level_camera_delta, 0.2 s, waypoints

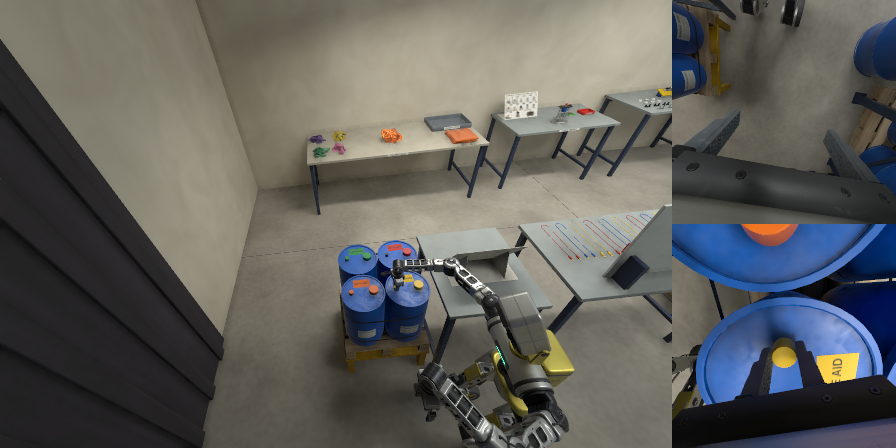R 249 1506 1060, 0 100 0, -20 0 98, 30. L 215 1147 329, 0 100 0, 1 0 -100, 110. Base. Camera 1532, -6 66 75, 100 9 0

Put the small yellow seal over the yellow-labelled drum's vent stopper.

R501499500500500500519 L500500500 B500500500
